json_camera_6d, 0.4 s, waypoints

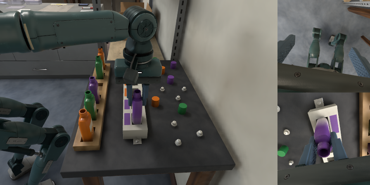R -5 23 479, -2 79 61, -100 2 -6, 28. L -485 -525 840, -2 80 60, 72 43 -54, 110. Base. Camera 420, 3 -80 -60
{"right": {"position": [-0.005, 0.023, 0.479], "rotation": [0.062, 0.611, -0.789, -0.998, 0.019, -0.064], "gripper": 0.028}, "left": {"position": [-0.485, -0.525, 0.840], "rotation": [0.689, -0.424, 0.588, 0.725, 0.430, -0.538], "gripper": 0.110}, "base": [0.000, 0.000, 0.000]}

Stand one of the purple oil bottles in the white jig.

{"right": {"position": [-0.005, 0.046, 0.497], "rotation": [0.063, 0.611, -0.789, -0.998, 0.019, -0.064], "gripper": 0.022}, "left": {"position": [-0.485, -0.525, 0.840], "rotation": [0.689, -0.424, 0.588, 0.725, 0.430, -0.538], "gripper": 0.110}, "base": [0.000, 0.000, 0.000]}
